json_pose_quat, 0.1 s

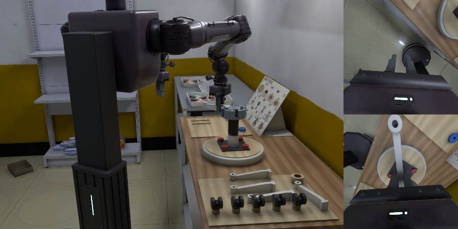R 573 -206 220, 0 0 -100, 93 -37 0, 13. L 519 104 279, 0 0 -100, -44 -90 0, 25. Base. Camera -927 -746 693, 84 46 -30, 47 -88 -3
{"right": {"position": [0.573, -0.206, 0.220], "rotation": [0.002, 0.828, 0.561, 0.001], "gripper": 0.013}, "left": {"position": [0.519, 0.104, 0.279], "rotation": [0.000, -0.974, 0.225, 0.001], "gripper": 0.025}, "base": [0.000, 0.000, 0.000]}

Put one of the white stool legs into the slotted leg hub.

{"right": {"rotation": [0.001, 0.828, 0.561, 0.001], "gripper": 0.029}}
